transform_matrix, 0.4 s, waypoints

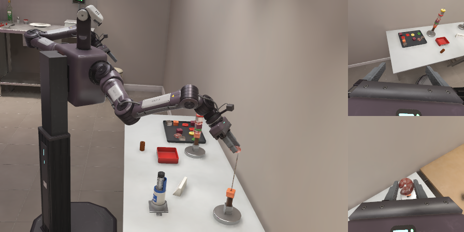R 275 -888 329, 37 -62 -70, -86 -51 0, 41. L 398 307 374, 47 -57 -67, -78 -63 0, 110. Base. Camera -775 -1714 950, 61 70 -37, 78 -62 10
right matrix: 0.356 -0.859 0.369 0.275 -0.597 -0.513 -0.617 -0.888 0.718 0.000 -0.696 0.329; gripper: 0.041
left matrix: 0.422 -0.775 0.470 0.398 -0.522 -0.632 -0.573 0.307 0.741 -0.003 -0.671 0.374; gripper: 0.110
base: 0.000 0.000 0.000

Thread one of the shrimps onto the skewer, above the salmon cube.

right matrix: 0.356 -0.859 0.368 0.280 -0.597 -0.512 -0.618 -0.898 0.719 0.000 -0.695 0.326; gripper: 0.039
left matrix: 0.422 -0.775 0.471 0.397 -0.521 -0.632 -0.574 0.308 0.742 -0.003 -0.670 0.374
